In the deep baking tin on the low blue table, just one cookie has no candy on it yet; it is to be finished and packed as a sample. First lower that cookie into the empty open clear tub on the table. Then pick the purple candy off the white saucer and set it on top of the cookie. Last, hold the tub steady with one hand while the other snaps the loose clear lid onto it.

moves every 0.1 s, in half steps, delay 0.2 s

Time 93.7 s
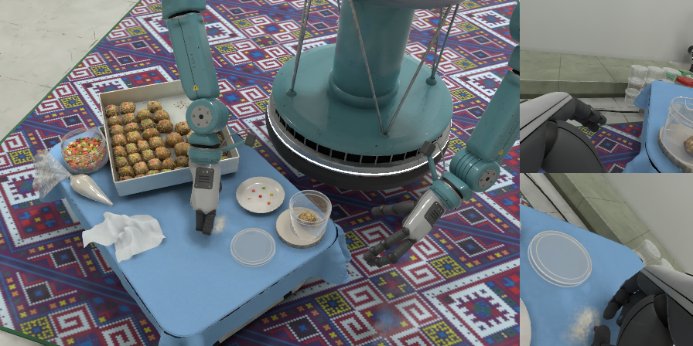C546 R480713418498600500490500401003t518534606i519560608m506544574e471609485 L560706408427565519525500597096t515512623i521394624m504394625e622613445

R500506500
hold
R500502500
hold
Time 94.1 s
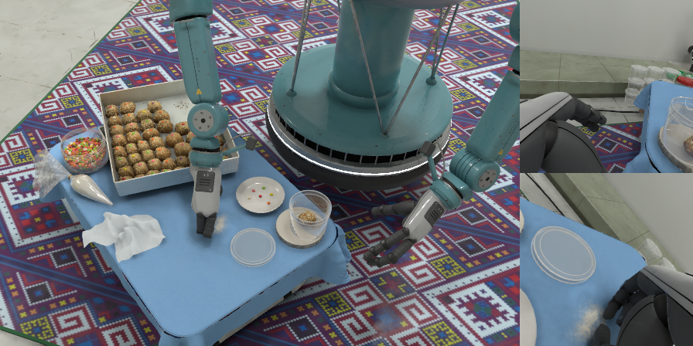C546 R480715418498600500490500401003t518534606i519560608m506544574e472610485 L561706408427565519525500597096t515512623i521394624m504394625e622613445

hold
hold
Rt500505500i500495500
R499502498
Ri500495500
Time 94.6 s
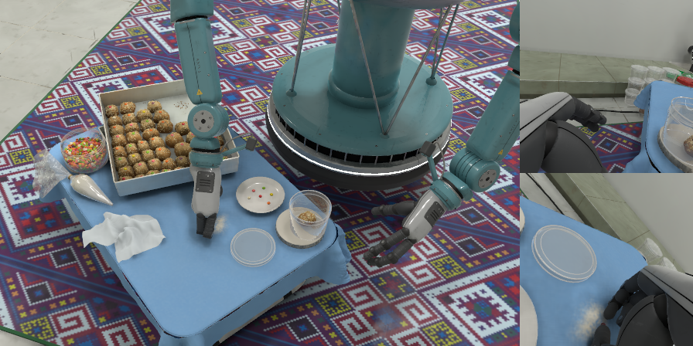C546 R480715418498600500490500401003t518534606i519560608m506544574e473610484 L561706408427565519524500597096t515512623i521394624m504394625e622613445

Ri501495500
Ri501495500
Rt500501500
Rt500499499i500499499m500500499
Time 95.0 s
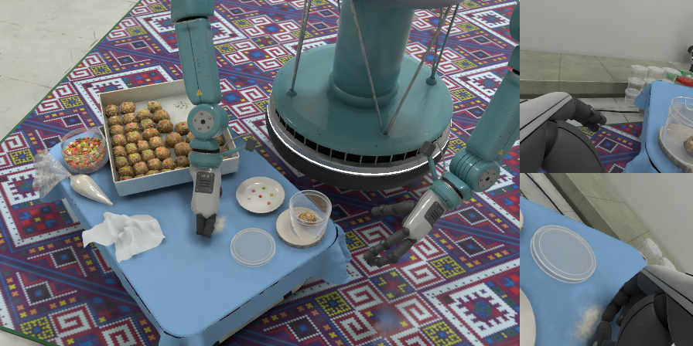C546 R479715418498600500489500401000t518538606i519554608m506544574e473610484 L561706408427565519525500597096t515512623i521394624m504394625e622613445

Rm500500497
Rt500502499i500498499
Rm500500497
R501500502m500500497
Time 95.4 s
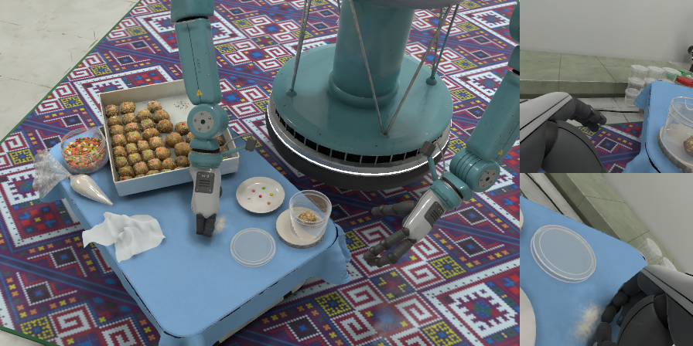C546 R480715418498600500490500401000t518537606i519553607m506544572e473610484 L560706408427565519525500597096t515512623i521394624m504394625e622613445

R501500502m500500497
R500498500501500502500
R500492500
R499486498
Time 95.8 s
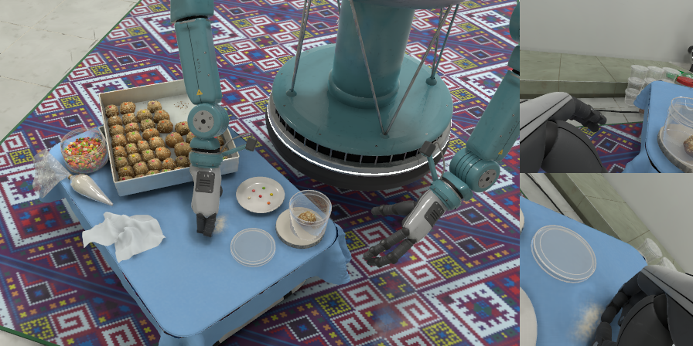C546 R480715418497600501489500401000t518538606i519553608m506544569e473610484 L560706408427565519524500597096t515512623i521394624m504394625e622613445

R499484498
R502484499
R501490502
R501496502
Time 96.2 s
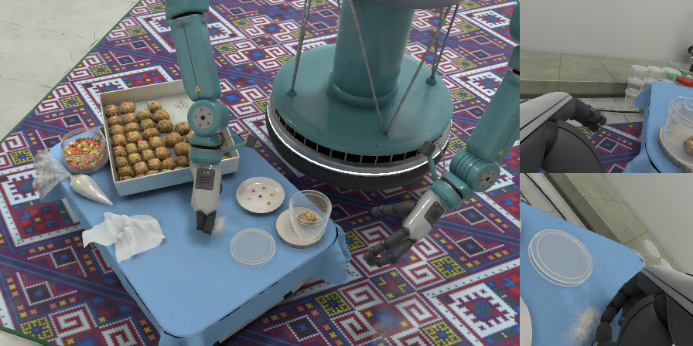C546 R480712418497600501489500401000t517538606i519553608m506544569e469608486 L561706408427565519525500597096t515512623i521394624m504394625e622613445

hold
hold
R504498492
R513494483499498498500
R523492471
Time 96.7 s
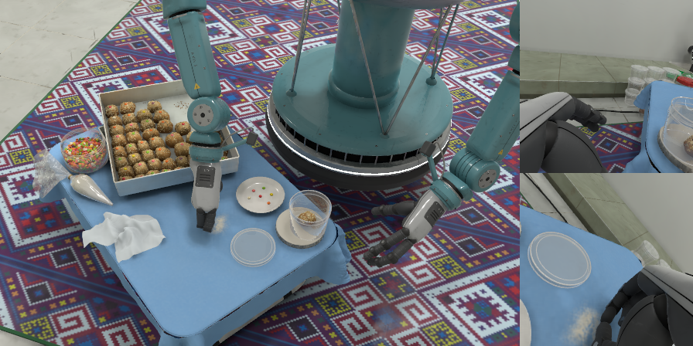C546 R480711418497600501489500401000t517538606i519553608m506544569e468608486 L561706408427565519524500597096t515512623i521394624m504394625e622613445

R530490460500498497500
R533486454500498497500
R531486458500496497500
R525490467499496498500
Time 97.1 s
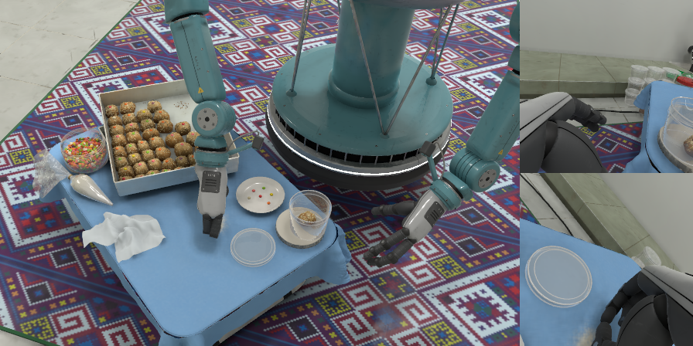C546 R485710411499600500491500400000t517538606i519553608m506544569e470608480 L560706408427565519525500597096t515512623i521394624m504394625e622613445

R518494477499498498500
R509498489
hold
hold
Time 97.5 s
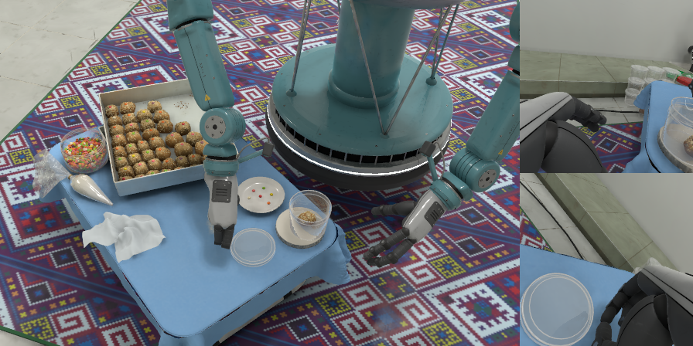C546 R490708405500600500493500400000t518538606i519553608m506544569e472608476 L560706408427565519524500597096t515512623i521394624m504394625e622613445

hold
R503506500
R503514500
R503520500
R502520499
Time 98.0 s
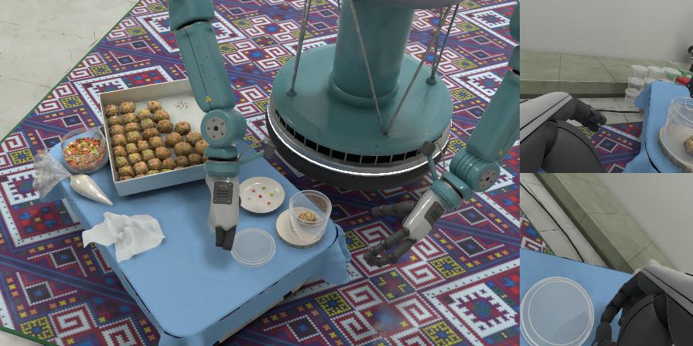C546 R490708404500600500493500400000t517538606i519553608m506544569e473608475 L561706408427565519524500597096t515512623i521394624m504394625e622613445

R503516500
R500512500
R498508501
hold
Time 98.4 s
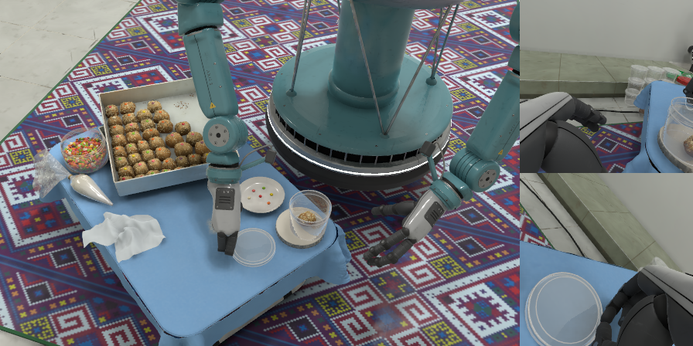C546 R491712405500600500493500400000t518538606i519553608m506544569e478609473 L560706408427565519525500597096t515512623i521394624m504394625e622613445

hold
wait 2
Rt500501499i500499499
Rt501500500i500499500
Rt500499500i500501500
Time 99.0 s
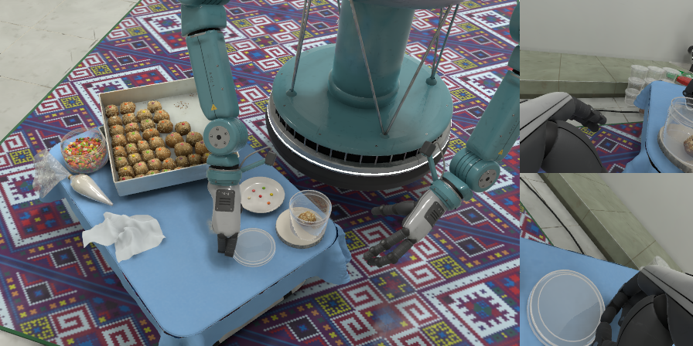C546 R491713405500600500493500400000t517538606i519553608m506544569e479610473 L561706408427565519524500597096t515512623i521394624m504394625e622613445

Rt500498500i500502500
Rt500497500i500503500
Rt500496500i499506500m500500502
Rt500498500m500499503
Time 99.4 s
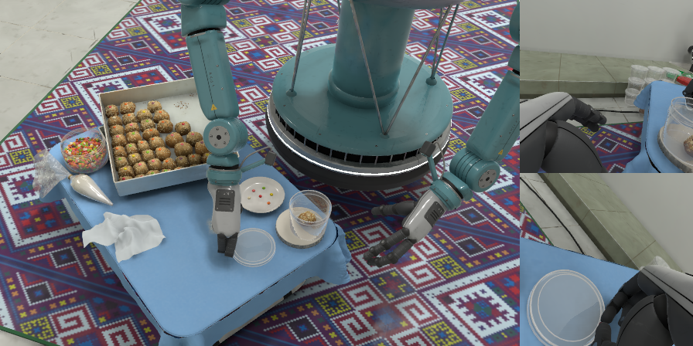C546 R491713405500600500493500400000t518536606i519555608m506544569e479610473 L561706408427565519524500597096t515512623i521394624m504394625e622613445

Rm500499503
Rm500500502
Rm500500502
Rm500500502
Rm500500502
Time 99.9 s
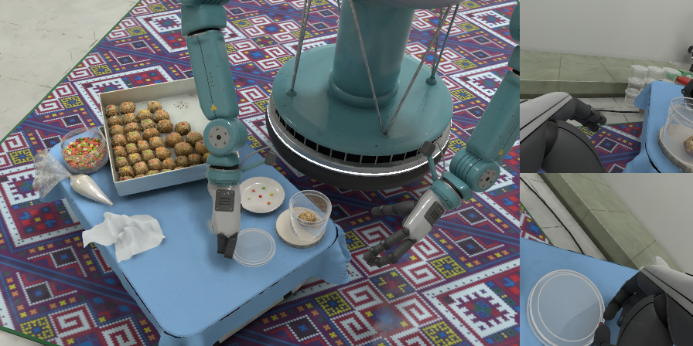C546 R490713405500600500493500400003t518534606i518560608m506543573e479610473 L560706408427565519524500597096t515512623i521394624m504394625e622613445

hold
Rm500501501
hold
R500498500499502498500
R500490500499508498500
R500480500500516500500
R502468499500524500500
R500468500500524500500e481498519
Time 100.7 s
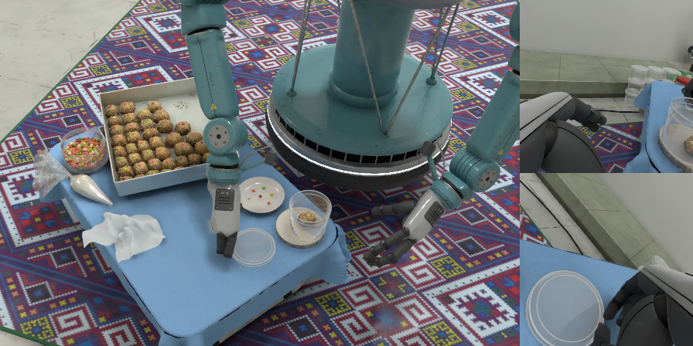C546 R490712405501600499489500401003t518534606i518560608m506543574e477610475 L560706408427565519525500597096t515512623i521394624m504394625e622613445

R500474500500520500500
R500484500500512500500
hold
hold
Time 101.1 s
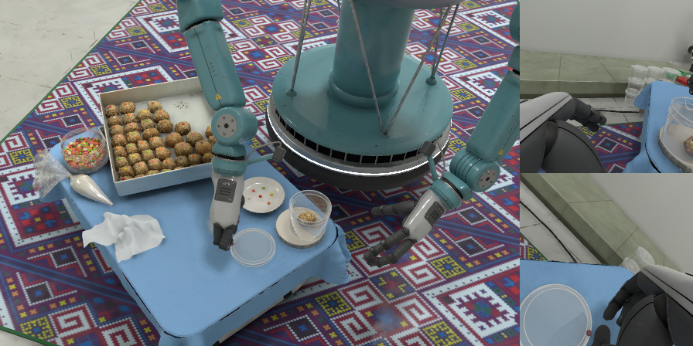C546 R491706404501600499473500404003t518534606i518560608m506543574e474609479 L561706408427565519525500597096t515512623i521394624m504394625e622613445

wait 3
Rt500497505i499505506
Rt500485514i497518515
Rt501471518i496535516
Rt499460512i498536509
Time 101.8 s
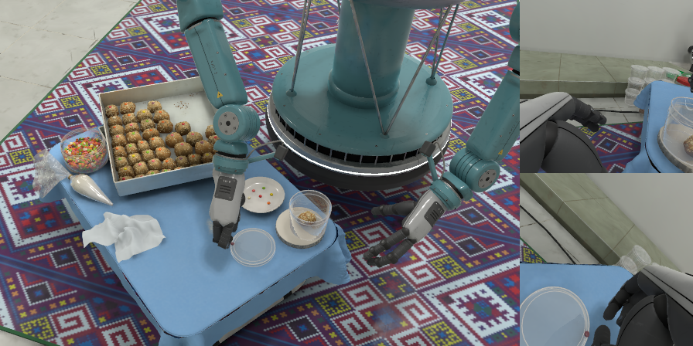C546 R490705405500600499473500404006t518532609i517563612m506544574e474609479 L560706408427565519525500597096t515512623i521394624m504394625e622613445

Rt499469505i500528501
Rt497482499
Rt498492498
hold
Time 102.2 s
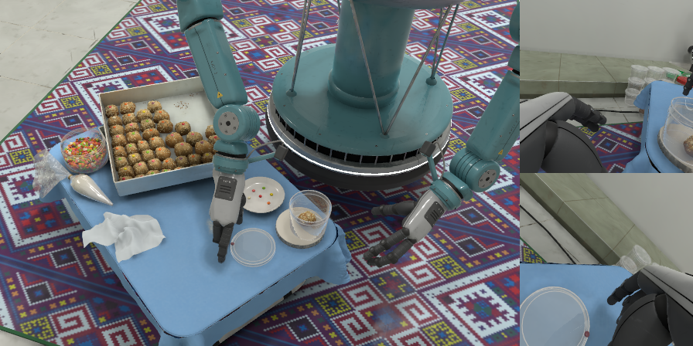C546 R491705405500600499473500404066t517492624i515603624m506544574e474609479 L560706408427565519525500597096t515512623i521394624m504394625e622613445

R500500500502502499500t499505501i500497501
R500500500502504499500t500512501i500492502
R500500500502506499500t500516501i500489501
R500500500502512499500t500513500i500488501
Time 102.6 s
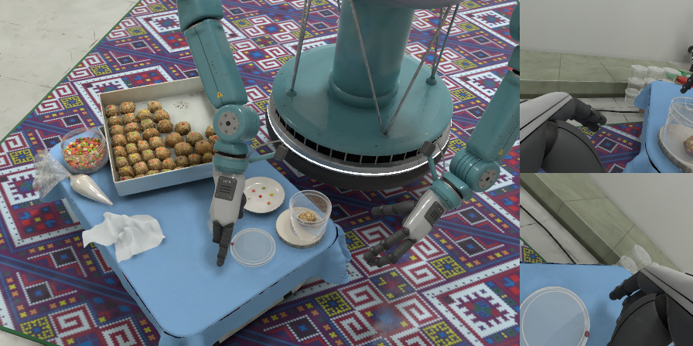C546 R490705405501600500472500404068t515491624i515604624m506544574e475609479 L561706408427565519524500597096t515512623i521394624m504394625e622613445

R500500500500518497500t500511500i500489500
R499500498502522496500t500513500i500488500
R497500500504524495500t500514500i500489500
R499498498504524495500t500513500i500489500
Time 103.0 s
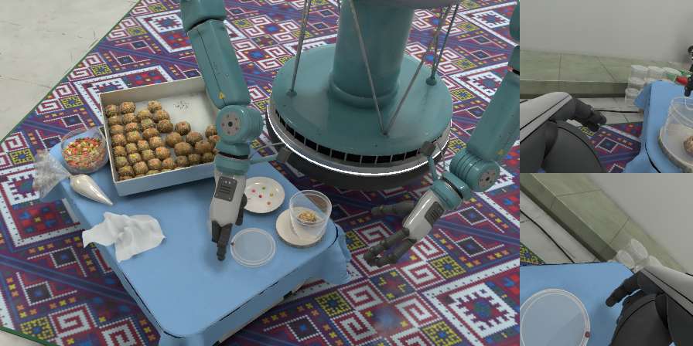C546 R491705405503600501462502407044t515507624i515589626m506544574e477610479 L561706408427565519525500597096t515512623i521394624m504394625e622613445

R500500500505524496500t500510500i500488500
R500500500503526498500t500508500i500488500
R500500500502526496500t500508500i500487500
R498498501504526495500t500509500i500487500
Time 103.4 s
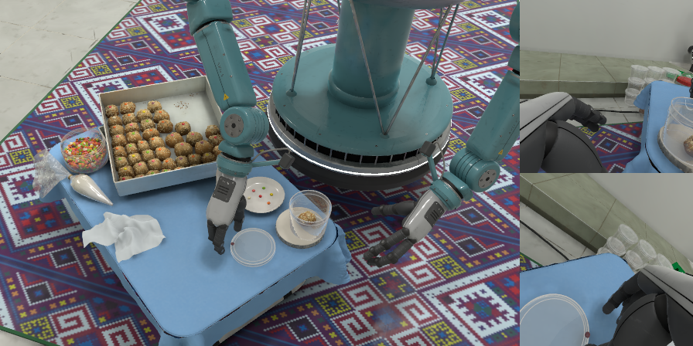C546 R491705404506600503446506416023t515522625i515575626m506544574e480611478 L560706408427565519525500597096t515512623i521394624m504394625e622613445

R500498500504526495500t500502500i500495500
R500500500505526496500t501510497i502489497m500500499
R500500500505526496500t500501500i500497500m499500500
R499500498504526495500t500503500i500497500m500500501
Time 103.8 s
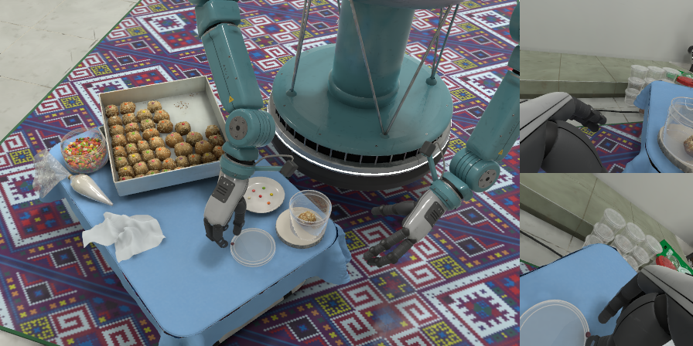C546 R490705405511599504431510428009t515529625i515563626m506544574e484612477 L560706408427565519524500597096t515512623i521394624m504394625e622613445

R499500498502526496500m500500501
R498500501503526498500t500503499i501495499
R498500501505526496500t501516495i503483494m500500497
R499498498504526495500t500502500i500498500m500500499
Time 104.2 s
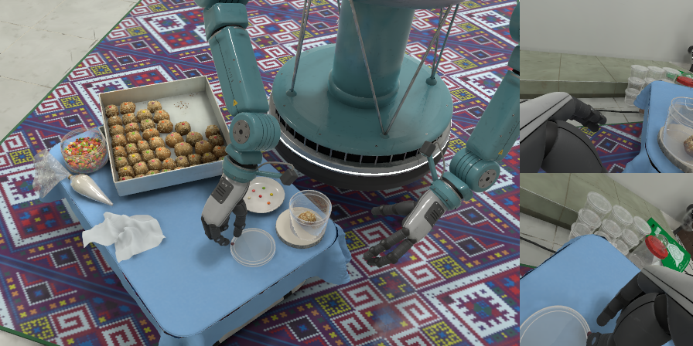C546 R490705405514599504419514443004t515532624i516559625m506544575e488612475 L560706408427565519524500597096t515512623i521394624m504394625e622613445

R500498500504526495500t501508498i501494498m500500498e507498485
R500500500504526495500t499495502i498508502m500500501
R498500501503526498500
R500500500503526498500i499507502
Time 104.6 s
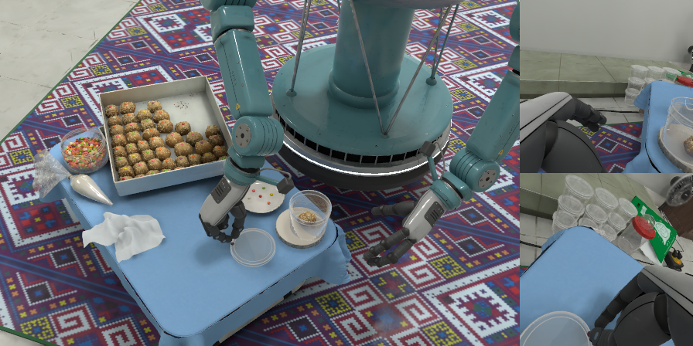C546 R490705405519598503410518460000t516539623i517552624m506544573e490611472 L560706408427565519525500597096t515512623i521394624m504394625e622613445

R500500500504524495500m500500501
R499498498504524495500
R498498501504526495500
R500500500504526495500
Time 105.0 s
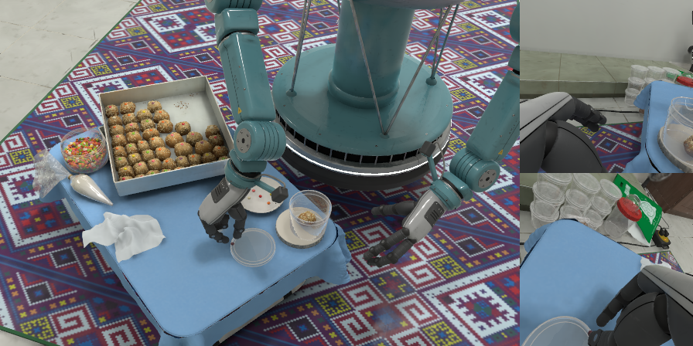C546 R490705405522597502405522477002t515535624i516559626m506544574e492611469 L561706408427565519524500597096t515512623i521394624m504394625e622613445

R498500501505526496500
R500500500503522498500
R500500503503518498500
R500500500502514496500
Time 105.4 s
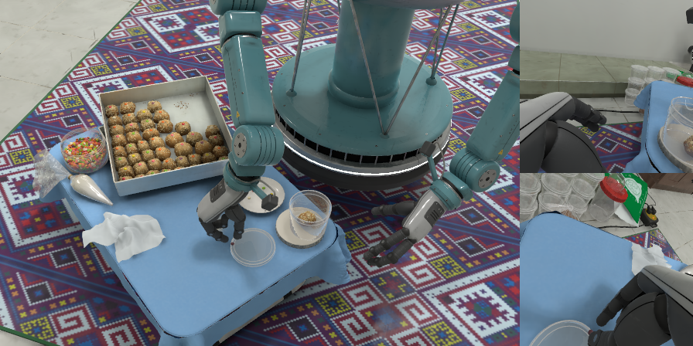C546 R490704405526597500403526496002t515534624i516559626m506544574e495610465 L561706408427565519524500597096t515512623i521394624m504394625e622613445

R500500500500510497500
hold
R500500500
hold
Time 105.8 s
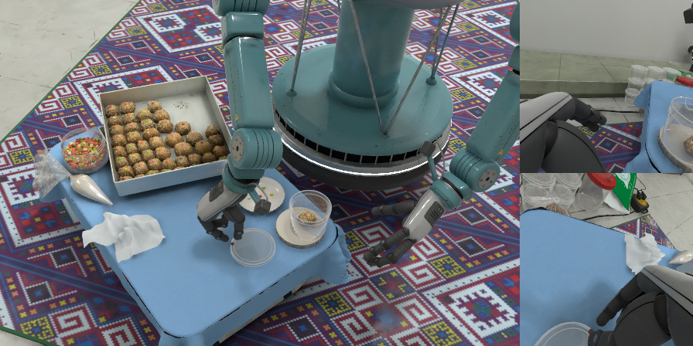C546 R490705405527596499404528505002t515534624i516559626m506544574e495609464 L561706408427565519524500597096t515512623i521394624m504394625e622613445

hold
R500506500501502502500
R501514502501504502500
R501518502500504500500
R501518502
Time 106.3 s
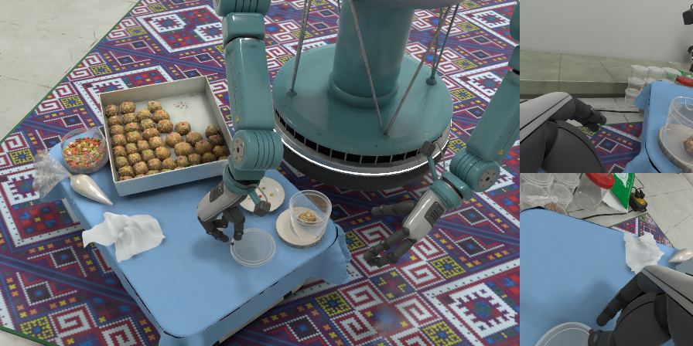C546 R491706405527596499404527507002t515534624i516559626m506544574e496609462 L560706408427565519524500597096t515512623i521394624m504394625e622613445

R500514500e499490478
R498510501e496490481
R497506500e498494487
R500504500e500496493
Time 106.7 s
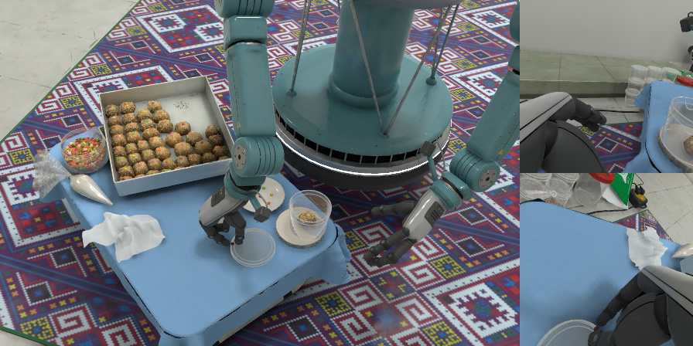C546 R491709405527596498404527508002t515534624i516559626m506544574e496607458 L561706408427565519524500597096t515512623i521394624m504394625e622613445

R500502500500502500500e499498496
hold
hold
hold
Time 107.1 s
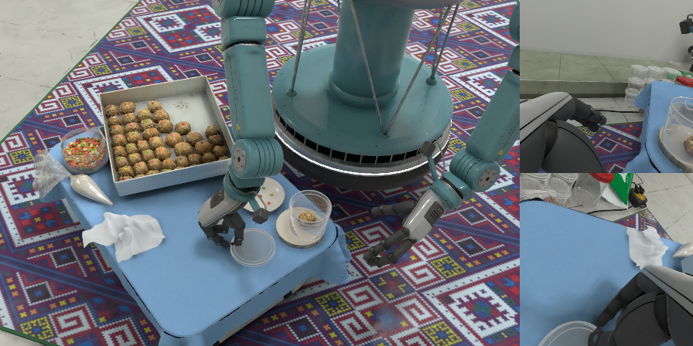C546 R491710405527596498404527508002t515534624i516559626m506544574e496606456 L560706408427565519525500597096t515512623i521394624m504394625e622613445

hold
R501502502500498500500
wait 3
Rt500503500i500497500
Ri500498499m500500499
Ri500498499m500500498
Rt501502499i501498499
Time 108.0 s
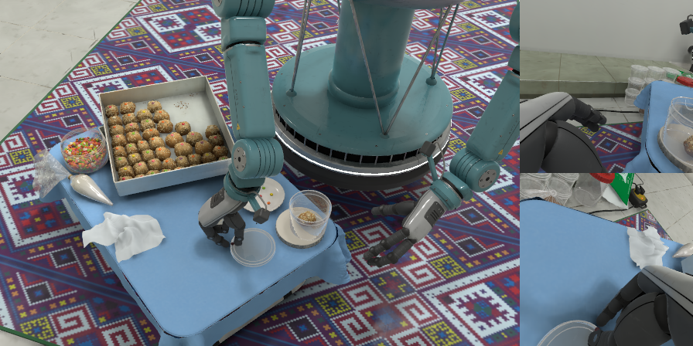C546 R491710405527596498404527508000t515535624i516558626m506544574e496606457 L561706408427565519525500597096t515512623i521394624m504394625e622613445

Ri500499500m500500498
hold
hold
hold
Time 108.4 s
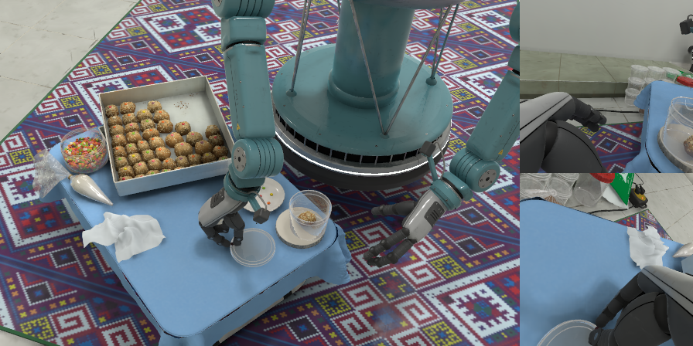C546 R491710405527596498404527508000t515537624i516556625m506544572e496606457 L561706408427565519524500597096t515512623i521394624m504394625e622613445

Rm500500499
hold
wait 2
R500498500
Rt500501500
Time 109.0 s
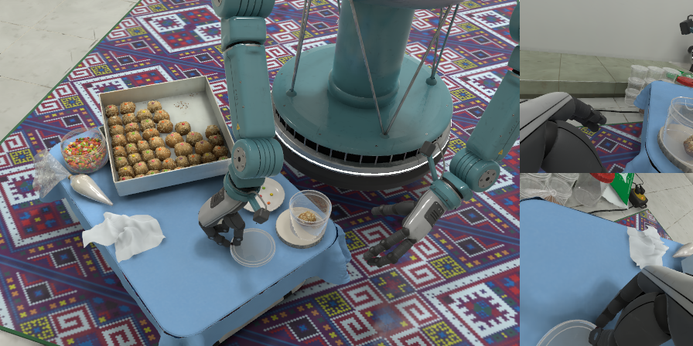C546 R491710405527596498404527508000t515537624i516556625m506544571e496606457 L560706408427565519525500597096t515512623i521394624m504394625e622613445

hold
R500498500
hold
hold
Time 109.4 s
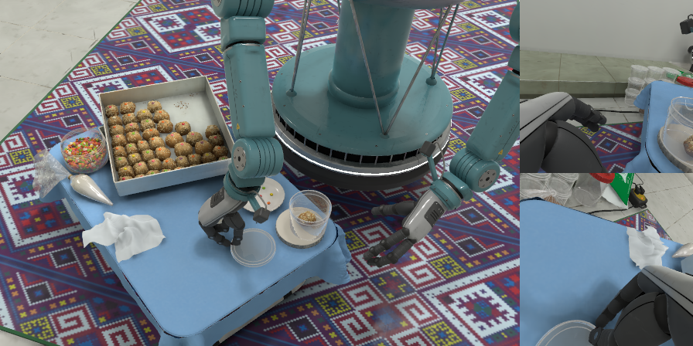C546 R491709405527596498404527508000t515537624i516556625m506544571e496607457 L560706408427565519525500597096t515512623i521394624m504394625e622613445

hold
hold
Rt500499500i500501500m500500501
Rt500497501i500503501m500500502
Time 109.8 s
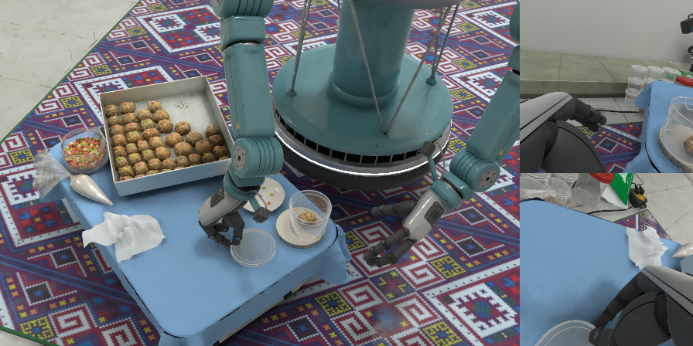C546 R491709405527596498404527508000t515538624i516556625m506544571e496607458 L561706408427565519525500597096t515512623i521394624m504394625e622613445

hold
Rm500500502
hold
Rt500499500
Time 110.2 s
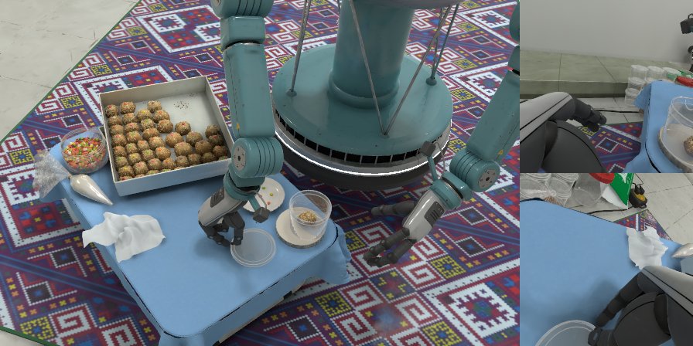C546 R491709405527596498404527508002t515535625i516559626m506544574e496607458 L560706408427565519525500597096t515512623i521394624m504394625e622613445

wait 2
R500494500
R500488500498498501500
R500484500499490508500
R502484499499482516500e490508517
R505482496499476518500e493506515
